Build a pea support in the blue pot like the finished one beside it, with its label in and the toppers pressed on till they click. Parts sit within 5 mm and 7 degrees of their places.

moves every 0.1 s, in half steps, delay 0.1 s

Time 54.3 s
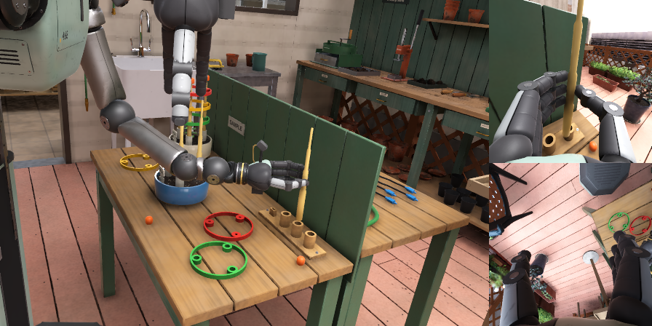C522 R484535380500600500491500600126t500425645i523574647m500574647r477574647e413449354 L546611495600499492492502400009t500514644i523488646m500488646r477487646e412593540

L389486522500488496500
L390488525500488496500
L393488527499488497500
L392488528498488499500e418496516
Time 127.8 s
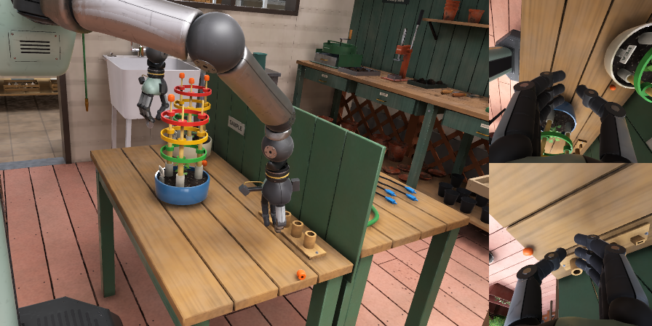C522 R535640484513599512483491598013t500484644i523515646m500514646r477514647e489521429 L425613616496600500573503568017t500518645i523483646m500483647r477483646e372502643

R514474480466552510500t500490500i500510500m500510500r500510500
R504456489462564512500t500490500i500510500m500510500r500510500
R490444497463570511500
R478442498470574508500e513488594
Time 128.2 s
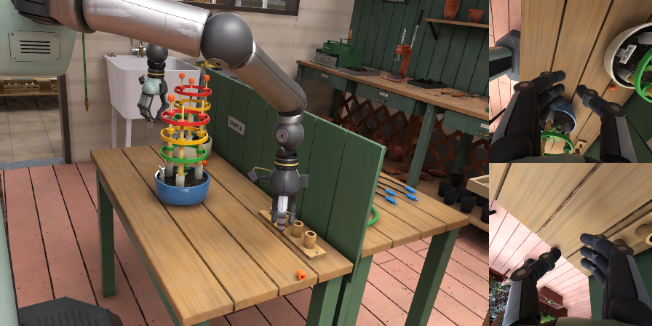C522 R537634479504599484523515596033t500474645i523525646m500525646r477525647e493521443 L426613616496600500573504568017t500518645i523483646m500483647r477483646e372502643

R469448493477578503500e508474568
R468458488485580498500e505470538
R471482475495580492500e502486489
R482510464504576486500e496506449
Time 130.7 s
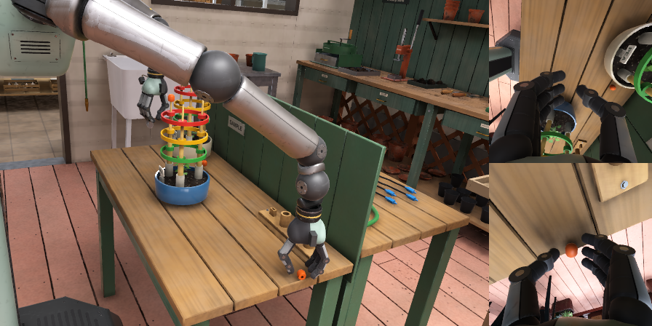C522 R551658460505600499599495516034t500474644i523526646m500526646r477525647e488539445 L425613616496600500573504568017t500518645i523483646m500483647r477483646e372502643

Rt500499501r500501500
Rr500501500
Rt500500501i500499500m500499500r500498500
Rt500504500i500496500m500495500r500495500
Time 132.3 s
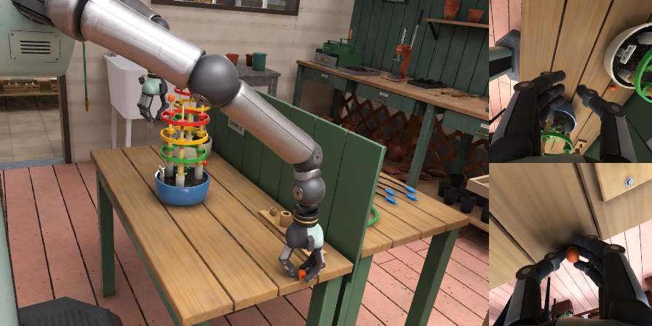C522 R550660460507600500599493515017t500485643i523512645m500520647r477510644e488540444 L425613616496600500573504568017t500518645i523483646m500483647r477483646e372502643

Rm500488496r500499500
Rt500505498m500491497
Rt500502499m500497499
Rt500499500i500501500m500501500r500501500
hold
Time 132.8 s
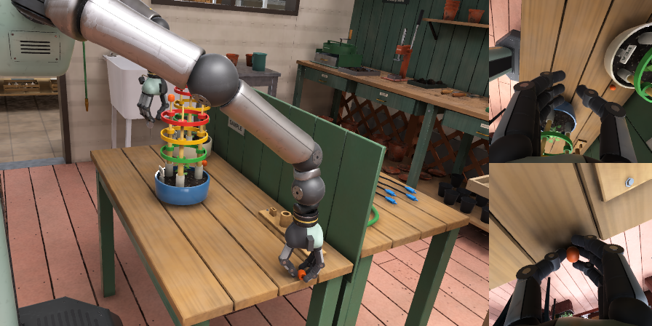C522 R550660460507600500599493515017t500485643i523510644m500520647r477509644e488540444 L425613616496600500573503568017t500518645i523483646m500483647r477483646e372502643

Rm500499500
Rt500501500
hold
Rt500499500i500502500m500500499r500502500
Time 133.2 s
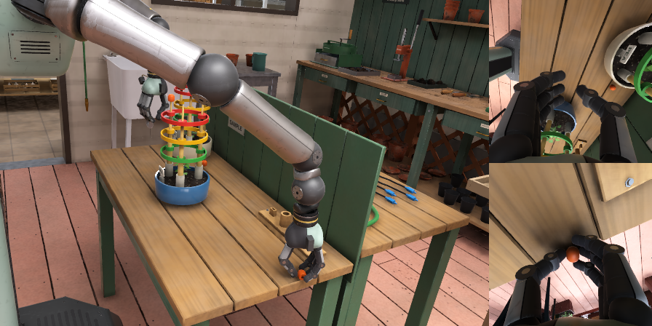C522 R550660460507600500599493515020t500484643i523511644m500521647r477510644e488540444 L425613616496600500573503568017t500518645i523483646m500483647r477483646e372502643

Rt500495499i500505500m500504499r500505500
Rt500490500i500510501m500507499r500511501
Rt500491501i500510502m500505500r500511502
Ri500508502m500501500r500509502
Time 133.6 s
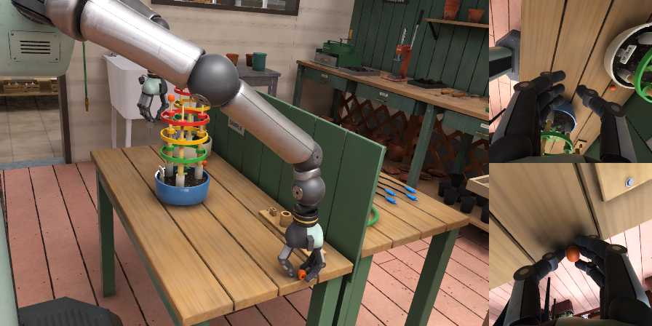C522 R550660460507600500599493515026t500481643i523516645m500524646r477515644e488540444 L425613615496600500573503568017t500518645i523483646m500483647r477483646e372502643

Rm500498500
R497496498t500496501i500504500m500499500r500504500
R497484498t500495501i500503500r500503500
R497472501
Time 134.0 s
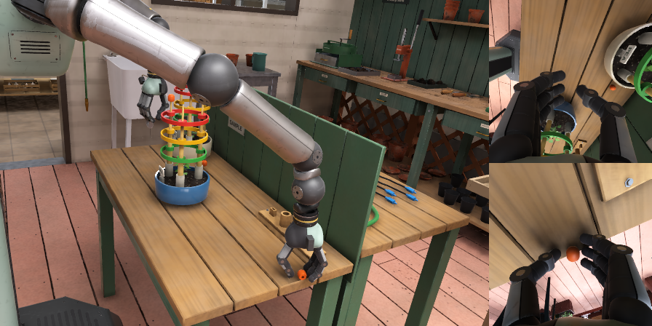C522 R550660460507600500599493515033t500475644i523524646m500525646r477524646e488540444 L425613616496600500573504568017t500518645i523483646m500483647r477483646e372502643

R497468501t500499500
R497472501
hold
hold
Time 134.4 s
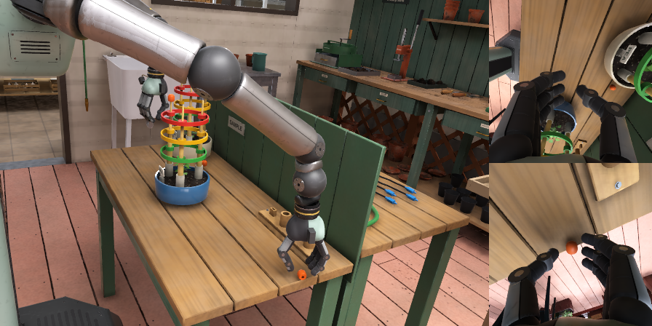C522 R550654460507600500599493515036t500472645i523525646m500525646r477526646e489536439 L425613615496600500573503568017t500518645i523483646m500483647r477483646e372502643

hold
hold
R497496498i500501500m500501500r500501501
Rt500493503i500512503m500508502r500512503
Rt500478505i500536503m500523504r500536503
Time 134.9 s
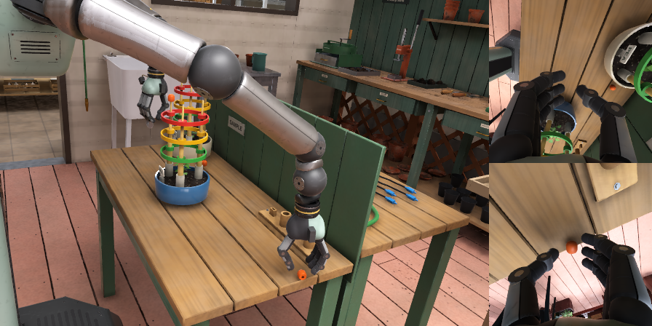C522 R550654460507600500599493515036t500472645i523526646m500526646r477526646e489536439 L425613616496600500573504568017t500518645i523483646m500483647r477483646e372502643

Rt500462503i500554495m500538502r500553495
Rt500463499i500555485m500539498r500559482
R497498501t500470495i500542481m500527496r500543480
Ri500522488r500522487
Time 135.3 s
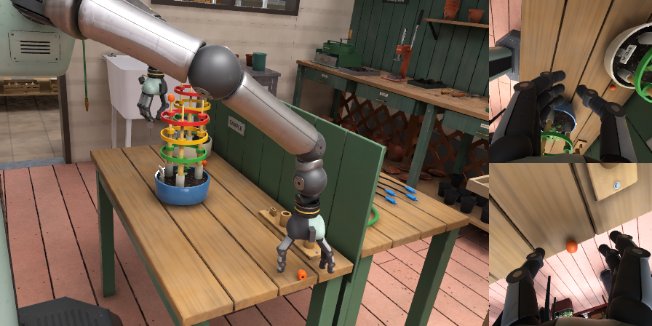C522 R550654460507600500599493515102t500441650i523577645m500561650r477577644e489535439 L425613615496600500573503568017t500518645i523483646m500483647r477483646e372502643

Rt500491497i500512492r500510493
Ri500506495
Rt500500499i500503497m500499499r500503498
Rt500505500m500495500
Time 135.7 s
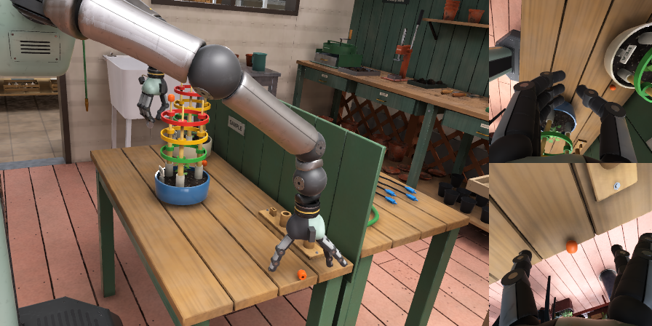C522 R550654460507600500599493515126t500425645i523601630m500574647r477602630e489536439 L425613615496600500573503568017t500518645i523483646m500483647r477483646e372502643

Rt500508500m500492500
Rt500510500m500490500
Rt500510500m500490500
Rt500508500m500490500
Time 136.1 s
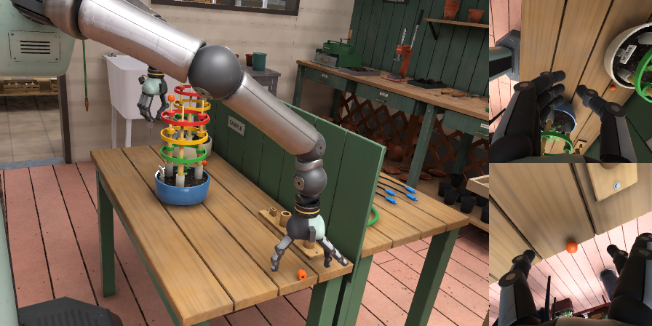C522 R550654460507600500599493515114t500433645i523599632m500565647r477603629e489536439 L425613615496600500573503568017t500518645i523483646m500483647r477483646e372502643

Rt500506500m500490500
Rt500506500m500489500
Rt500506499m500489499
Rt500507499m500489500
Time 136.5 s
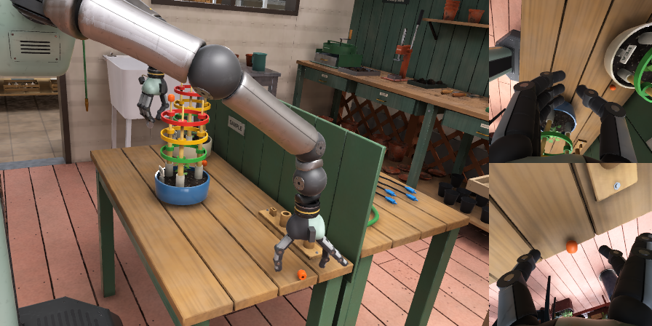C522 R550654460507600500599493515093t500442646i523599632m500552647r477603629e489536439 L425613615496600500573503568017t500518645i523483646m500483647r477483646e372502643

Rt500508499m500489500
Rt500508500m500489500
Rt500509500m500488500
Rt500509500m500488500
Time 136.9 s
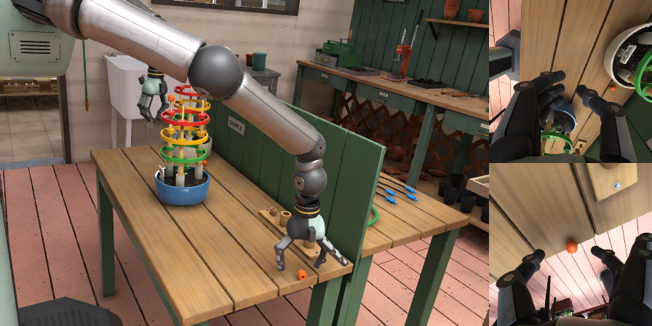C522 R550654460507600500599493515072t500450645i523599632m500539647r477603629e489536439 L425613615496600500573503568017t500518645i523483646m500483647r477483646e372502643

Rt500509500m500495500
Rt500509500m500495500
Rt500509500m500496500
Rt500511500
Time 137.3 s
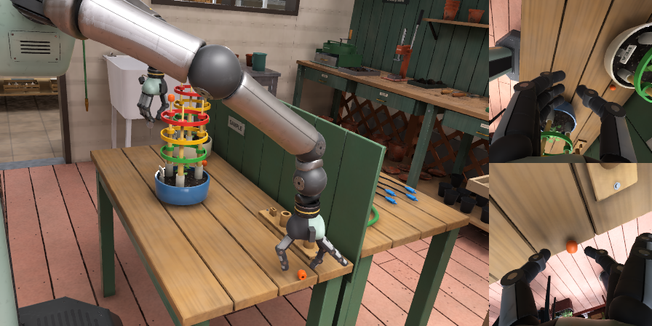C522 R550654460507600500599493515053t500459645i523599632m500530647r477603629e489536439 L425613615496600500573503568017t500518645i523483646m500483647r477483646e372502643

Rt500504500m500499500
Rt500503499i500502498m500493498r500499501
Rt500502500i500503497m500499500r500499500
Rt500505500
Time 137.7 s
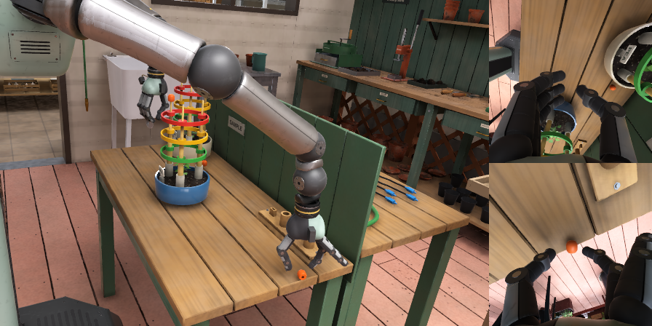C522 R550654460507600500599493515041t500467645i523599632m500525646r477603629e489536439 L425613615496600500573503568017t500518645i523483646m500483647r477483646e372502643

Rm500503501r500501499
Rt500502499m500497499
Rt500502500i500503498m500501500r500503498
Rr500504497
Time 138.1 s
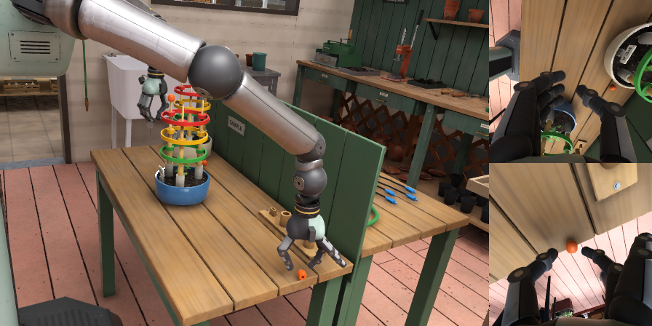C522 R550654460507600500599493515036t500471645i523599633m500525646r477600632e489536439 L425613615496600500573503568017t500518645i523483646m500483647r477483646e372502643

Ri500504496r500502498
Ri500502498
Rr500501499
hold
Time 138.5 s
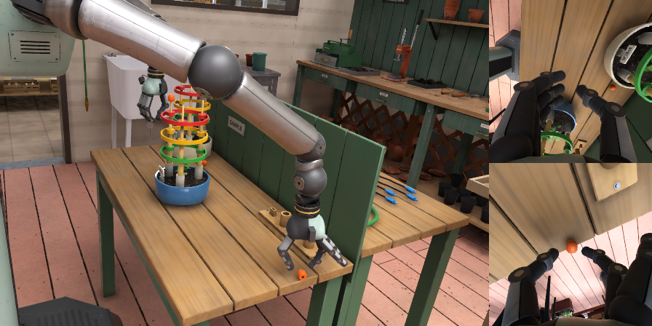C522 R550654460507600500599493515036t500472645i523602630m500526646r477601631e489536439 L425613615496600500573503568017t500518645i523483646m500483647r477483646e372502643

hold
R500510500m500499500r500502498
R501524498501500503500t500504499i500499501m500494499r500501499
R501528498500500504500t500501500i500501500m500499500
R503522499t500503499m500497499
